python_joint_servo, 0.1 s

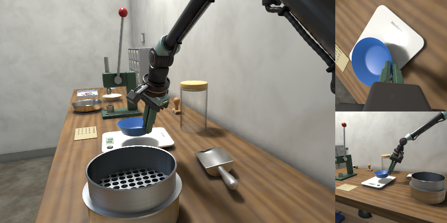R joints -9 39 82 32 69, 589 94 934, 44 7 -89, -77 -49 -42, 4. Camera -53 242 1166, 91 -30 -27, -32 -95 -2
arm.servo_j([-0.158, 0.685, 1.438, 0.553, 1.200])
arm.gripper.move(0.004)

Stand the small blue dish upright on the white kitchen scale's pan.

arm.servo_j([-0.118, 0.760, 1.347, 0.561, 1.194])
